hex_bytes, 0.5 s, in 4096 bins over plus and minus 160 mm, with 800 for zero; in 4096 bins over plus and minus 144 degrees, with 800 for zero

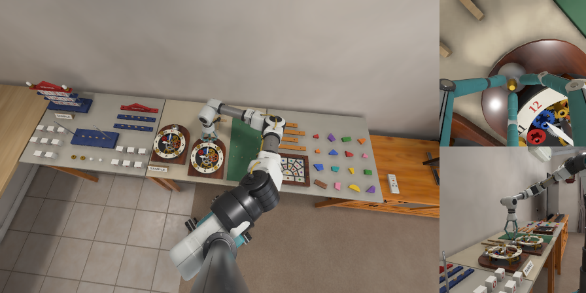R -70 1161 545, 2 100 0, 11 0 -99, 23, tips 0 -18 199, 16 9 200, -16 9 200. Base. Head -39 67. Camera 1229, 0 92 39, 100 0 0

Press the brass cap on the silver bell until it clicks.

7FA8077618017F6800DD9800800800800800800800800800800800800800800
